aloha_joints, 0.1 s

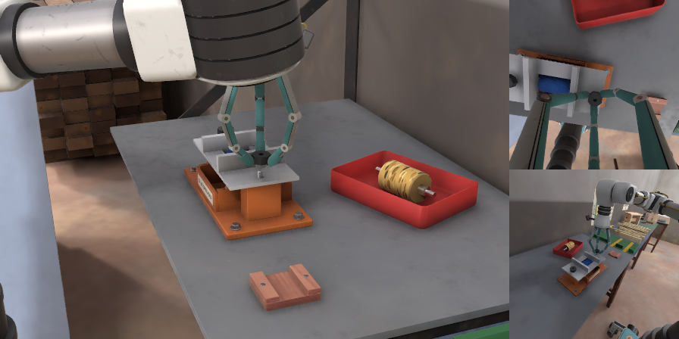R joints 106 36 -88 126 99 -92 -165, 483 -46 909, 0 0 -100, -24 -97 0, 22, tips 0 -17 198, 17 9 199, -14 8 199. Torso joints 251. Camera 270 -1012 1297, 19 90 -38, 98 -21 -2
[1.842, 0.621, -1.531, 2.204, 1.731, -1.602, -2.887, 0.13, 0.000, -0.017, 0.198, 0.017, 0.009, 0.199, -0.014, 0.008, 0.199, 0.251]

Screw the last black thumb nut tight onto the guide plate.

[1.828, 0.619, -1.530, 2.206, 1.720, -1.602, -2.978, 0.04, 0.000, -0.004, 0.194, -0.004, -0.003, 0.191, 0.006, -0.002, 0.190, 0.251]
